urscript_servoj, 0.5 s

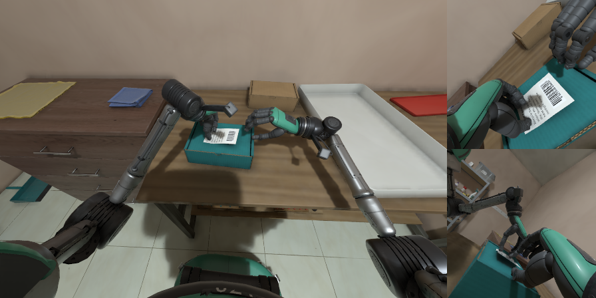R joints 34 24 -18 86 117 -72 -77, 510 -45 931, 5 81 -58, 3 58 82, 30, tips 15 24 124, 21 69 125, 4 69 125, -12 70 122, -27 71 109. L joints 39 18 -28 116 17 -98 27, 520 94 909, 1 0 -100, -99 15 -1, 27, tips 15 -26 124, 21 -67 125, 4 -68 125, -12 -69 122, -27 -71 109. Torso joints 224. Base. Head 6 41. Camera 146 8 1270, 64 7 -76, 10 -100 -2
servoj([0.5909, 0.4216, -0.3110, 1.4926, 2.0433, -1.2550, -1.3416]) # right
rq_move(176) # right
set_thumb([0.015, 0.024, 0.124]) # right
set_index([0.021, 0.069, 0.125]) # right
set_middle([0.004, 0.069, 0.125]) # right
set_ring([-0.012, 0.070, 0.122]) # right
set_little([-0.027, 0.071, 0.109]) # right
servoj([0.6735, 0.3201, -0.4908, 2.0232, 0.3022, -1.7031, 0.4751]) # left
rq_move(184) # left
set_thumb([0.015, -0.026, 0.124]) # left
set_index([0.021, -0.067, 0.125]) # left
set_middle([0.004, -0.068, 0.125]) # left
set_ring([-0.012, -0.069, 0.122]) # left
set_little([-0.027, -0.071, 0.109]) # left
set_torso([0.224])
set_base([0.000, 0.000, 0.0000])
set_head([0.0993, 0.7212])

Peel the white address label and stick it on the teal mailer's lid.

servoj([0.5416, 0.4116, -0.2965, 1.4196, 2.0542, -1.3125, -1.4476]) # right
set_thumb([0.015, 0.025, 0.124]) # right
set_little([-0.027, 0.072, 0.109]) # right
servoj([0.6714, 0.3206, -0.4943, 2.0108, 0.3035, -1.7033, 0.4722]) # left
rq_move(181) # left
set_thumb([0.014, -0.026, 0.124]) # left
set_index([0.021, -0.070, 0.126]) # left
set_middle([0.004, -0.069, 0.125]) # left
set_little([-0.027, -0.070, 0.109]) # left
